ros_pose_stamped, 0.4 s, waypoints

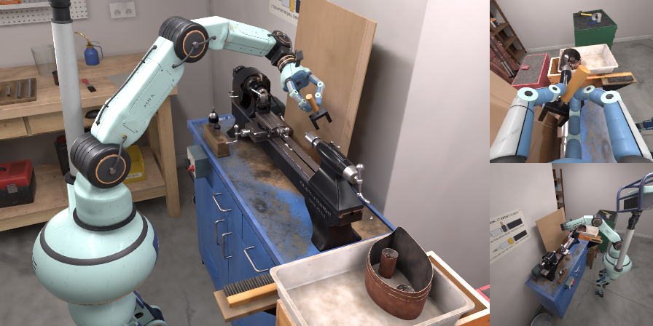R 576 -40 1232, 3 -91 -42, -81 23 -55, 10, tips 0 -17 145, 6 9 141, -4 9 141. Base. Camera -34 -1054 1755, 32 79 -52, 93 -37 0
pose: {position: {x: 0.5755, y: -0.0399, z: 1.2316}, orientation: {x: 0.389, y: -0.748, z: 0.486, w: 0.231}}
gripper: {position: 0.0098}
thumb: {thumb_x: 0.0000, thumb_y: -0.0175, thumb_z: 0.1451}
index: {index_x: 0.0063, index_y: 0.0089, index_z: 0.1411}
middle: {middle_x: -0.0039, middle_y: 0.0095, middle_z: 0.1414}
base: {forward: 0.0000, left: 0.0000, turn_left: 0.000}

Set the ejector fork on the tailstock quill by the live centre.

pose: {position: {x: 0.5975, y: -0.0384, z: 1.2397}, orientation: {x: 0.499, y: -0.566, z: 0.498, w: 0.428}}
gripper: {position: 0.0190}
thumb: {thumb_x: 0.0000, thumb_y: 0.0119, thumb_z: 0.1266}
index: {index_x: -0.0169, index_y: -0.0102, index_z: 0.1191}
middle: {middle_x: 0.0184, middle_y: -0.0109, middle_z: 0.1184}
